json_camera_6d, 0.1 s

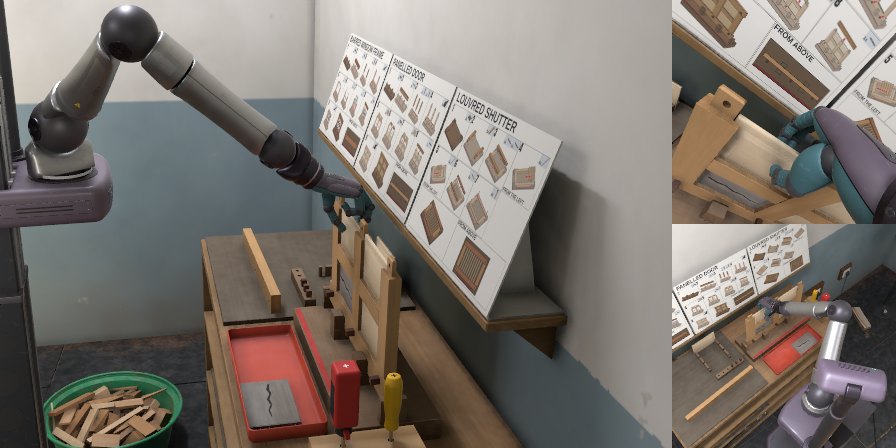R 30 0 1672, 21 89 40, 95 -28 13, 24, tips 15 29 123, 23 68 125, 6 68 124, -10 40 65, -21 39 59. Camera 1653, 3 -94 -35
{"arm": {"position": [0.030, 0.000, 1.672], "rotation": [-0.231, -0.347, 0.909, 0.950, -0.282, 0.133], "gripper": 0.024, "thumb": [0.015, 0.029, 0.123], "index": [0.023, 0.068, 0.125], "middle": [0.006, 0.068, 0.124], "ring": [-0.010, 0.040, 0.065], "little": [-0.021, 0.039, 0.059]}}

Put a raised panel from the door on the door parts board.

{"arm": {"position": [0.030, 0.007, 1.675], "rotation": [-0.231, -0.346, 0.909, 0.950, -0.283, 0.134], "gripper": 0.019, "thumb": [0.015, 0.034, 0.122], "index": [0.023, 0.065, 0.124], "middle": [0.006, 0.065, 0.123], "ring": [-0.010, 0.040, 0.064], "little": [-0.021, 0.039, 0.058]}}
